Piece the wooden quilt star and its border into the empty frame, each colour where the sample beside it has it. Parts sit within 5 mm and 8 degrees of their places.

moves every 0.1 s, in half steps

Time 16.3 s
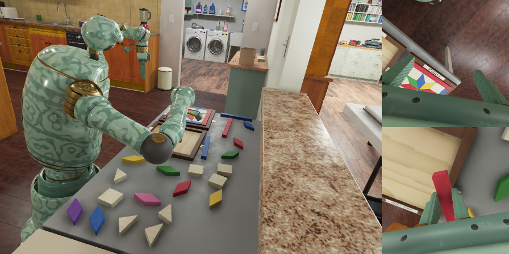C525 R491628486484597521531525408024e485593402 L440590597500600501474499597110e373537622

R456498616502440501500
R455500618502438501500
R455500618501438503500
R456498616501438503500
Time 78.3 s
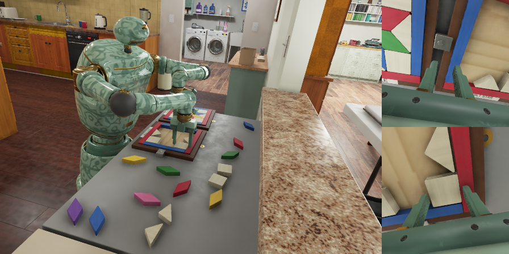C525 R504641496501600500597499475063e450577447 L495630553500600500474500404029e528582616

R499454502
R499442502
R499454502
R500472500
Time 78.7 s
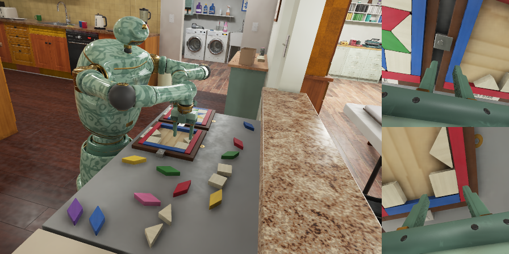C525 R504631496501600500597499475063e450571446 L495630553500600500474500404029e528582616

R500488500501500503500
hold
hold
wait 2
B500499501
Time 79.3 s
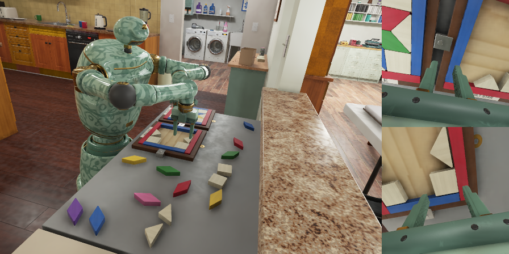C525 R504630496500600500597500475063e450570447 L495630553500600500474500404029e529582616

B499494509
R498498499 B499485522
L497498501 B498475537
B498467549
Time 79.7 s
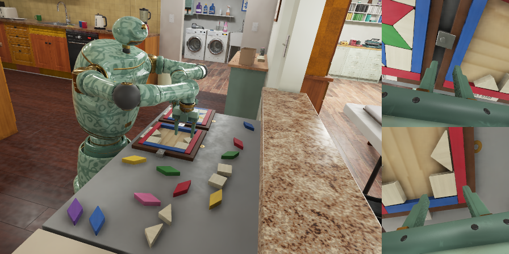C525 R506630498500600500598500481063e455570445 L493630554500600500480500402029e522582620

B498459560
B498454567
B498452571
B498453570
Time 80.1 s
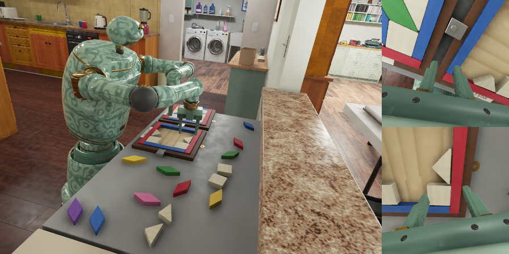C525 R510630504500600500600500501063e471570443 L486630557500600500500500400029e502582627

B498455567
B498459561
B498464552
B498472541
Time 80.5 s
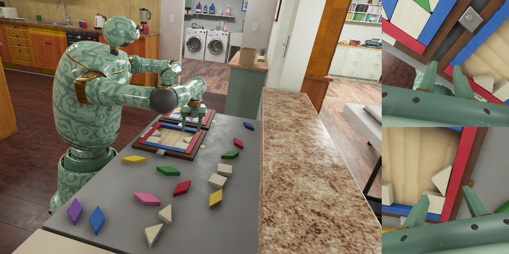C525 R513630511500600500598500520063e486570443 L479630558500600500519500402029e482582630

B498482527
B499492512
hold
hold
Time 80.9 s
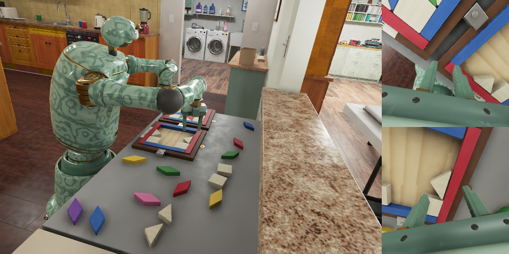C525 R514630513500600500597500525063e490570444 L478630558500600500524500403029e476582631

hold
hold
R501498494500502500507 L500498504
R504498486500504500500 L504500515
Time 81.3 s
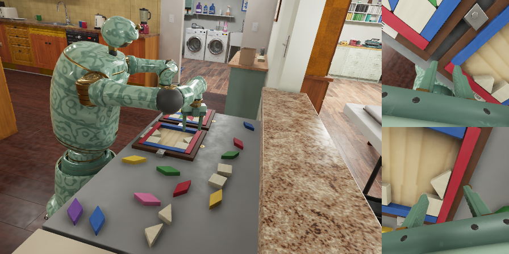C525 R514630512500600500597500524070e490570444 L478630559500600500524500403029e476582631

R511500465500510500500 L511500535
R521500442500518500500 L518500558
R530498417500526500500 L527500584
R536498398500530500500 L534498602
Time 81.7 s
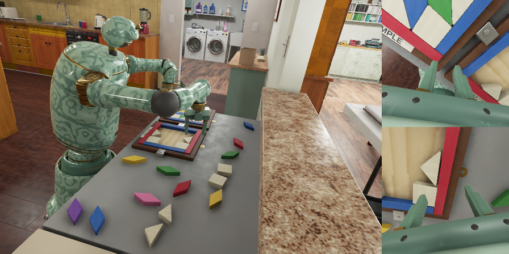C525 R519630500500600500599500511070e486570435 L482630572500600499524500403029e467583642

R538498388499532497500 L533498604
R540498384499534497500 L531500594
R540500384500536500500 L522500569
R541500387500534500500 L514500543503500499500
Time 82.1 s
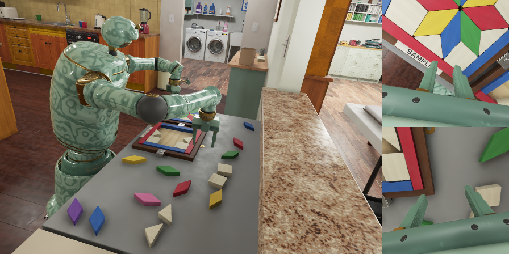C525 R528630475500600501599500485070e478571421 L488630592499600499524499403029e453584655

R542500385498534499500 L508498521
R539502386498532499500
R536510393498528499500
R533522405498522499500 L498500499
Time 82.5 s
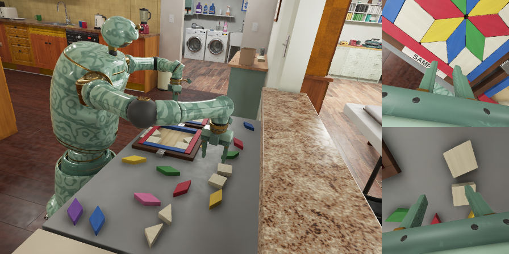C525 R537631450500600500592500462070e472572415 L490630594500600500524500403029e452584655

R525530432498512499500
R517534457498506499500
R506524481
R502512495
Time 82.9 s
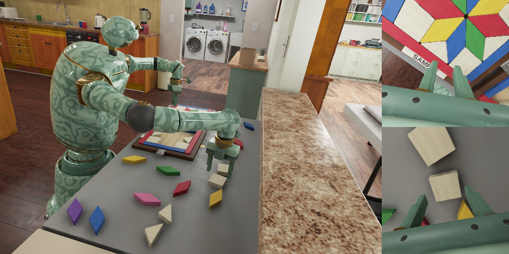C525 R541638439500600500590500456070e472575415 L490630594500600500524500403029e452584655

R500504500
hold
hold
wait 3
R499498502
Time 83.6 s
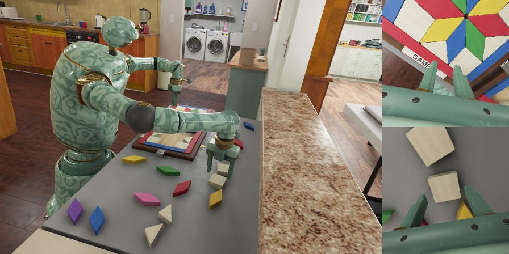C525 R541639439500600500590499456070e472575415 L490630594500600500524500403029e452584655

hold
hold
hold
R497512501
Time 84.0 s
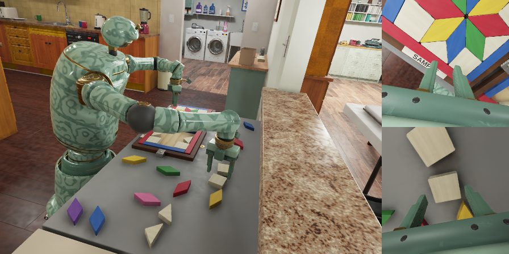C525 R541639439500600500590499456070e472575415 L490630594500600500524500403029e452584655

R499524502
R500528500501500498500
R500524500
R497516501
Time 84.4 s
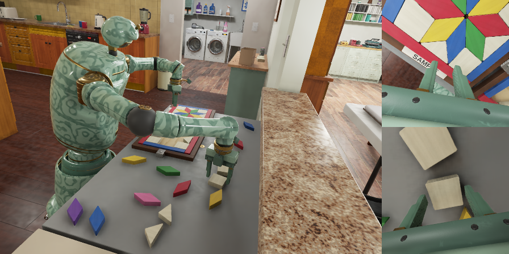C525 R541645439501600500590499456070e472578415 L490630594500600500524500403029e452584655

R499508502500500500460
R500502500500500500460
R498500499500500500460
R498500499500500500490
R498498499500500500490
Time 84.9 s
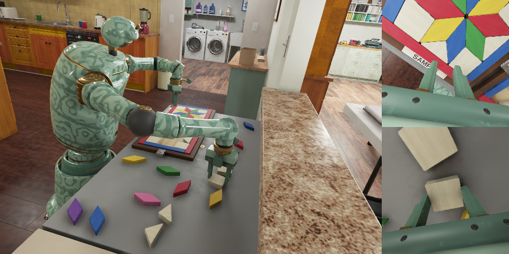C525 R541645440501600500590499456057e472578415 L490630594500600500524500403029e452584655

R500490500500500500490
R500478500
R499452502
R497432507
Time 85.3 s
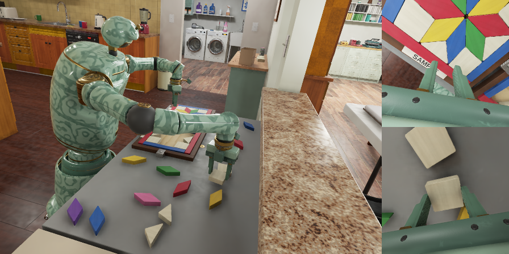C525 R541638440501600500590499456057e472576415 L490630594500600500524500403029e452584655

R490434522500498500500
R483452543500496500500
R476474575499494502500
R469490600501494503500
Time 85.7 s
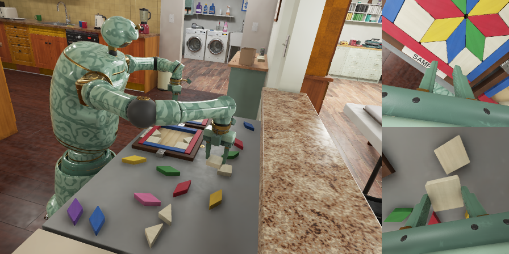C525 R537630452501600499591499459057e473571415 L490630594500600500524500403029e452584655

R464496617502492501500
R459498624500490500500
R457500627500492500500
R458500630502492501500
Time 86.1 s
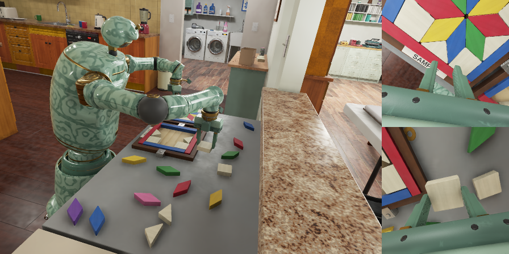C525 R528630480501600500594499465057e479571423 L490630594500600500524500403029e452584655

R459498628502490501500
R458498626500490500500
R457500627500492500500
R458502626502492501500
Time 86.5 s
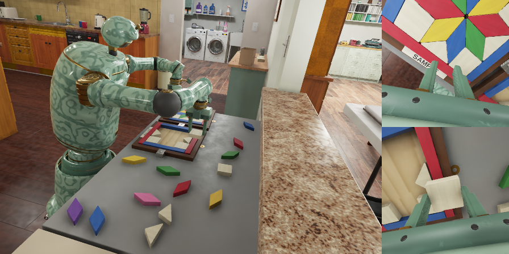C525 R519630508501600499596499471057e488572439 L490630594500600500524500403029e452584655

R462510617502492501500
R467520604
R478530575501496498500
R484534547
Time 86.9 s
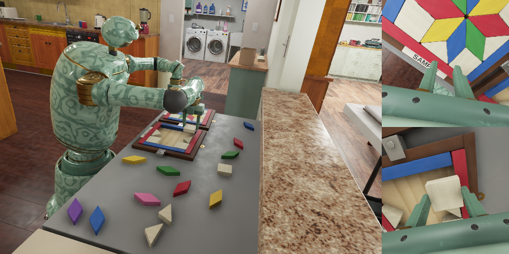C525 R512635528501600500597499475057e493575457 L490630594500600500524500403029e452584655

R492526523
R497514507
R500504500
hold
hold
